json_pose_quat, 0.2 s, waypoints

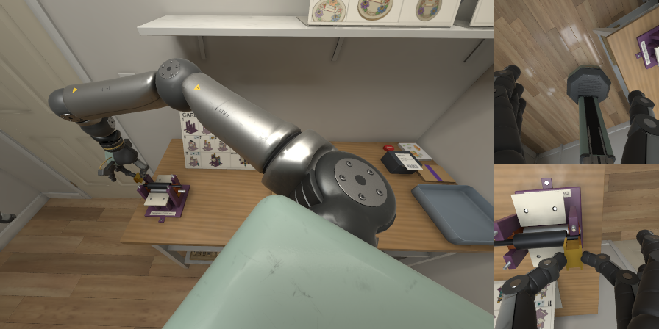R 681 -131 199, 3 2 -100, 81 58 3, 15, tips 0 -21 144, 23 78 145, 0 12 146, -23 87 142. L 594 193 373, 0 0 -100, 0 -100 0, 126, tips 0 76 145, 23 -74 147, 0 -74 147, -23 -74 147. Base. Head -54 48. Camera 103 -63 701, 39 -54 -75, -81 -59 0
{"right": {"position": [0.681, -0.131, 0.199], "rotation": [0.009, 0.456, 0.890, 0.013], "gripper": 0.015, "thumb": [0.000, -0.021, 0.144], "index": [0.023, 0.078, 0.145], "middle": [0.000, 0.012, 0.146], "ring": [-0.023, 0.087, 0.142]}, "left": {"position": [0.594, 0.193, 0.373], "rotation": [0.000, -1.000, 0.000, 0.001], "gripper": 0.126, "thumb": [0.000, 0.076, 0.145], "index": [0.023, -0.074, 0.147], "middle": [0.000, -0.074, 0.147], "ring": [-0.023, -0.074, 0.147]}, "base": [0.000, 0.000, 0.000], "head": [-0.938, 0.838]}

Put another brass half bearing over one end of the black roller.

{"right": {"position": [0.683, -0.130, 0.186], "rotation": [0.008, 0.456, 0.890, 0.011], "gripper": 0.001, "thumb": [0.000, -0.004, 0.138], "middle": [0.000, -0.012, 0.134], "ring": [-0.023, 0.089, 0.140]}, "left": {"position": [0.595, 0.193, 0.372]}}
